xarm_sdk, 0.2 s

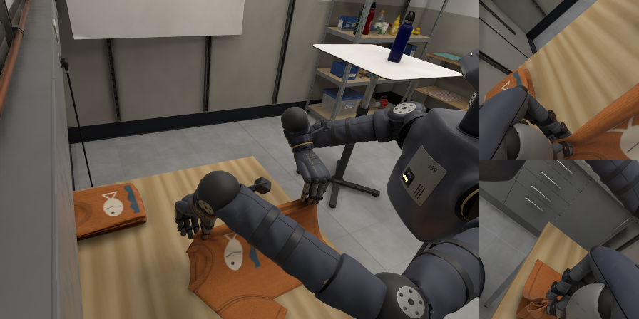R 375 1 116, -8 13 -99, -46 88 15, 0, tips 15 38 125, 22 51 126, 2 49 124, -12 47 121, -27 49 109. L 664 153 116, -2 3 -100, -47 88 4, 0, tips 16 -37 125, 22 -51 126, 5 -51 126, -12 -47 122, -28 -49 110. Base. Camera 628 625 637, -5 -83 -55, -99 -1 11
right.set_servo_cartesian([374.9, 1.3, 115.7, 171.5, -0.4, -152.5])
right.set_gripper_position(0)
right.move_thumb(14.7, 38.0, 124.9)
right.move_index(21.9, 51.2, 125.9)
right.move_middle(1.8, 49.3, 124.5)
right.move_ring(-12.4, 46.8, 121.1)
right.move_little(-27.2, 49.0, 109.2)
left.set_servo_cartesian([664.1, 152.8, 116.0, 177.7, -0.1, -152.2])
left.set_gripper_position(0)
left.move_thumb(15.9, -37.1, 124.6)
left.move_index(21.5, -50.6, 125.7)
left.move_middle(5.2, -50.8, 125.6)
left.move_ring(-12.4, -47.0, 122.0)
left.move_little(-27.9, -48.9, 109.7)
base.move(0.0, 0.0, 0.0)

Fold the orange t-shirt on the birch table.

right.set_servo_cartesian([381.0, -10.0, 102.7, 169.0, -0.7, -152.4])
right.set_gripper_position(2)
right.move_thumb(21.8, 83.8, 96.1)
right.move_index(17.4, 23.3, 110.6)
right.move_middle(4.7, 37.6, 117.6)
right.move_ring(-12.4, 47.1, 121.6)
right.move_little(-27.1, 49.2, 109.2)
left.set_servo_cartesian([669.9, 142.5, 103.8, 177.0, -0.1, -152.2])
left.move_thumb(22.2, -82.0, 96.9)
left.move_index(17.7, -22.9, 110.7)
left.move_middle(4.7, -37.3, 117.7)
left.move_ring(-12.4, -47.3, 122.0)
left.move_little(-27.7, -49.3, 109.6)
